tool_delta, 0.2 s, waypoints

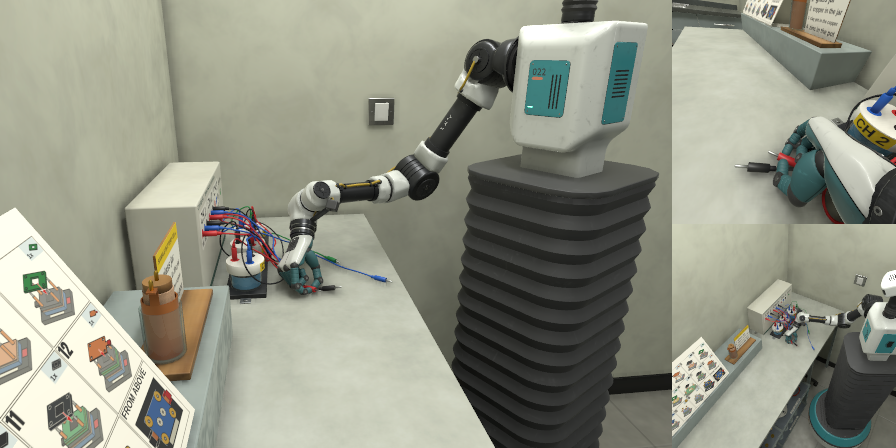R -55 514 1001, 38 87 -29, -60 0 -80, 0, tips 19 36 106, 19 56 108, 7 43 64, -10 41 57, -21 41 52. Base. Camera 512, 0 33 95, 100 0 0

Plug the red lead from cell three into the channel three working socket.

R499500502500500500500t502523486i505477483m500501499r500503498l500500500 B500500500
